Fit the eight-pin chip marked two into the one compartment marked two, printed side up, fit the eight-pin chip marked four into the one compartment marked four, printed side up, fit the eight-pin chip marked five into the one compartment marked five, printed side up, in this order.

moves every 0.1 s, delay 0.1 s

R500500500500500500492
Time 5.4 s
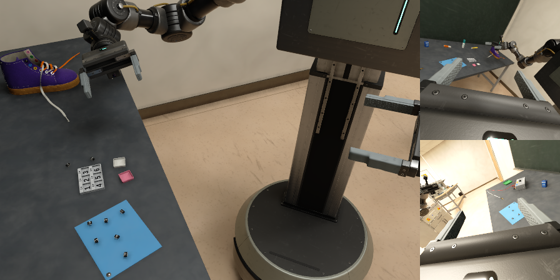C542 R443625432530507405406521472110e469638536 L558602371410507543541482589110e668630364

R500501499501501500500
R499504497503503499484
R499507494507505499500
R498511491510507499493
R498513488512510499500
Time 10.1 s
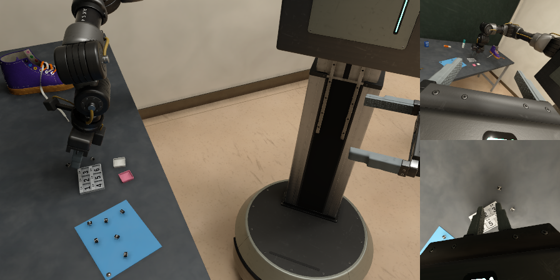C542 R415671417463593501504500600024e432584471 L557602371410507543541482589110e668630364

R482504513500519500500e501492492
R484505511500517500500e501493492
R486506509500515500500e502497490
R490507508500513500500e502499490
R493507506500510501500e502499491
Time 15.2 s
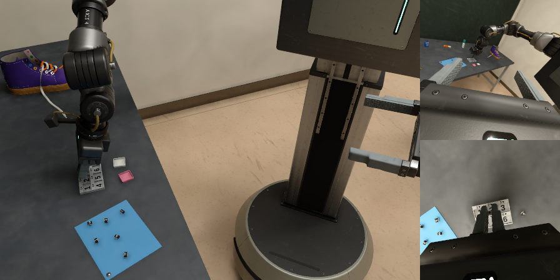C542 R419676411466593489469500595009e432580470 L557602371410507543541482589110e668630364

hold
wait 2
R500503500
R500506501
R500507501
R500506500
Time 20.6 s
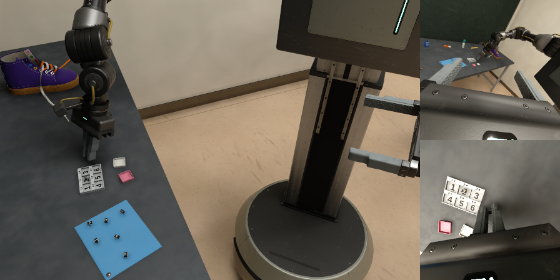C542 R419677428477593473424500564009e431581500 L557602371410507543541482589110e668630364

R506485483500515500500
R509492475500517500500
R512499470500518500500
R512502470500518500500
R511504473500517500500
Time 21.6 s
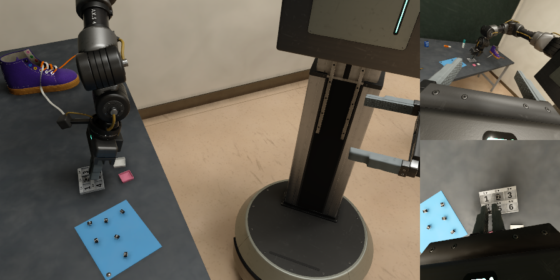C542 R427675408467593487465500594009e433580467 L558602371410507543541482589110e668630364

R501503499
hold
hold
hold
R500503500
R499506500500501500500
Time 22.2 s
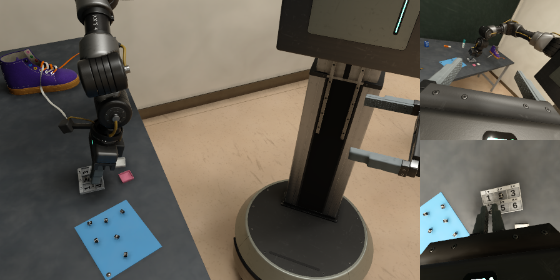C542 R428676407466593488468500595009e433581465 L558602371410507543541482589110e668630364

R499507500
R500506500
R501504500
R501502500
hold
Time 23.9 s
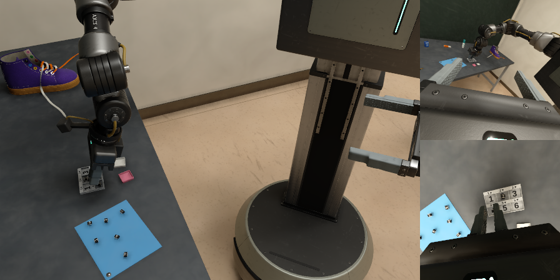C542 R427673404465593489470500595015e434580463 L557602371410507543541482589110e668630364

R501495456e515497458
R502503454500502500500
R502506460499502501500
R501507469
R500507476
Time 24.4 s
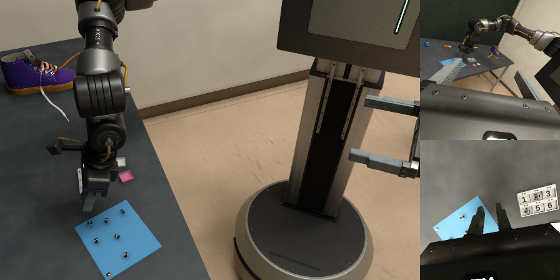C542 R428672384464593490473500596024e441579445 L558602370410507543541482589110e668630364

R500508484
R500507491
R500505497500501500500
hold
hold
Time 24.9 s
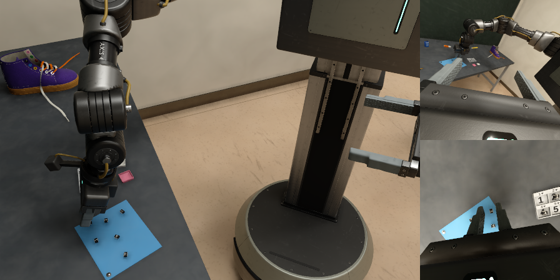C542 R428676378464593490474500596024e446582438 L558602371410507543541482589110e668630364

hold
R501503500500499501500
R501506500500498501495
R501508500
R500506500
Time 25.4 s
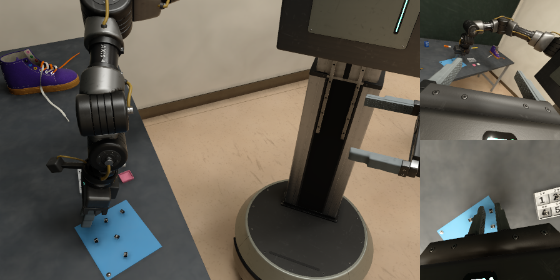C542 R429677378463592490472500596019e446583438 L558602371410507543541482589110e668630364

R500505500
R500503500
R500502500
hold
hold
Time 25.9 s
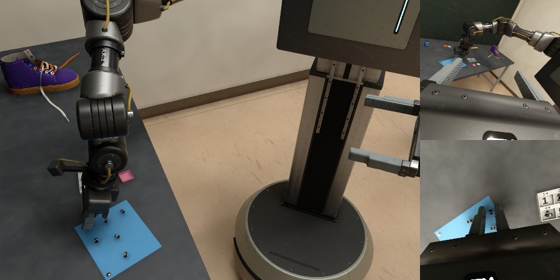C542 R429679378463592489472500596019e446585437 L558602371410507543541482589110e668630364

R500500501500500500487
hold
hold
hold
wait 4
R500491500
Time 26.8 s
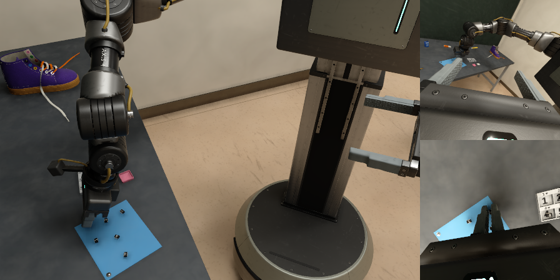C542 R429679378464593489472500596007e446585437 L558602371410507543541482589110e668630364

R500483503
R500478513500500499500
R498479527500499499500
R496486543500499499500
R495496552500499499500e478492547
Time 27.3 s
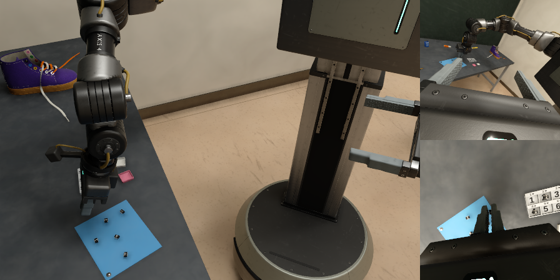C542 R428672383464593489471500596008e442580444 L558602370410507543541482589110e668630364

R495504554500499499500e481496548
R496506547500499499500
R498508539501499499500
R498509530501499499500
R499510520
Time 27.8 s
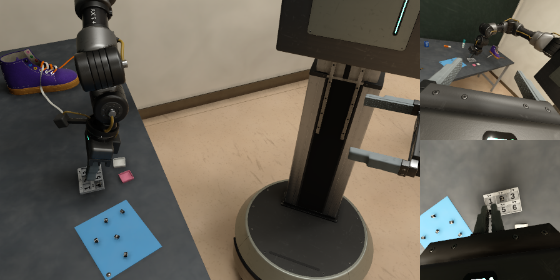C542 R426672407465593488469501595008e433578466 L557602371410507543541482589110e668630364

R499509511
R500506505
R500502501
hold
hold
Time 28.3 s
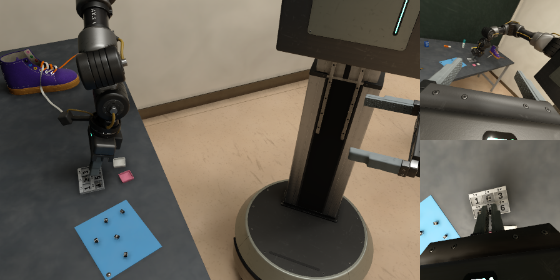C542 R425676413466593489469500595008e432580471 L558602371410507543541482589110e668630364

R500503500
R500507500
R500508500
R500506500
R500504500
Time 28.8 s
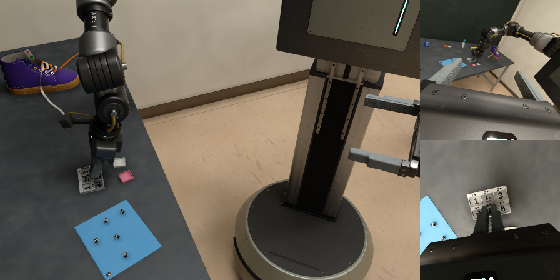C542 R425678413466593489469500595008e432581470 L557602371410507543541482589110e668630364

hold
R500501500
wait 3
R500500500500500500507
hold
hold
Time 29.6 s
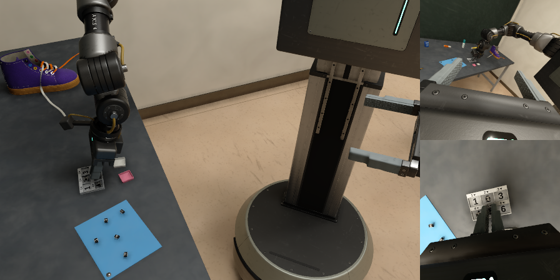C542 R425679413466593489469500595008e432582470 L558602371410507543541482589110e668630364

hold
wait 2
R501493500
R502485501
R506477502
R511472504500500500510
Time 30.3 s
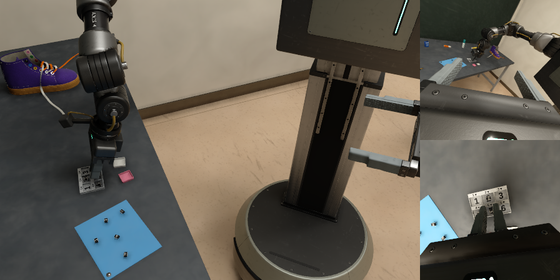C542 R425677413466593489469500595015e432581471 L557602371410507543541482589110e668630364

R516470505
R519471506e500482500
R519477506e501482496
R517483505e502481494
R513489504
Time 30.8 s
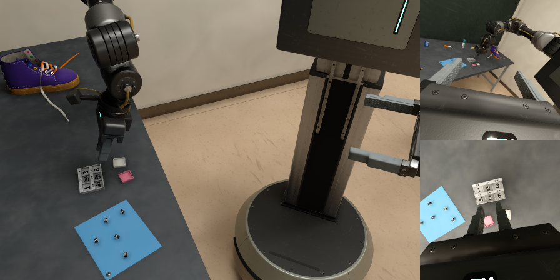C542 R433663416466593488469501595025e432573472 L558602371410507543541482589110e668630364

R508492502
R504497502
hold
hold
R500500500
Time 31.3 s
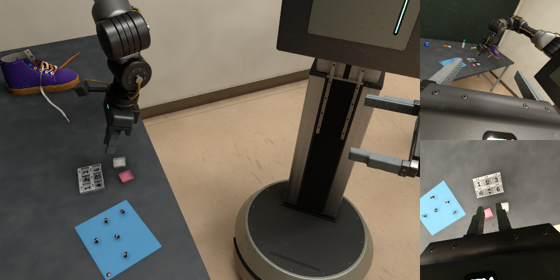C542 R437659417466593488469500595025e432569471 L558602371410507543541482589110e668630364

hold
hold
hold
hold
hold
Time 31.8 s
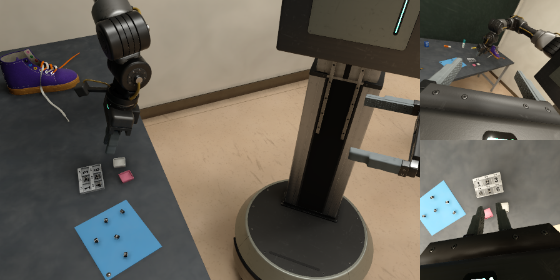C542 R437659417466593489469500595025e432569471 L558602371410507543541482589110e668630364

hold
hold
hold
hold
hold
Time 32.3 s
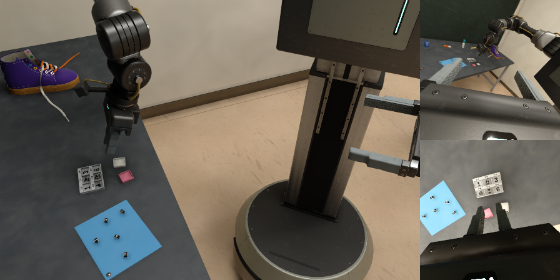C542 R437659417466593489469500595025e432569471 L558602371410507543541482589110e668630364

done
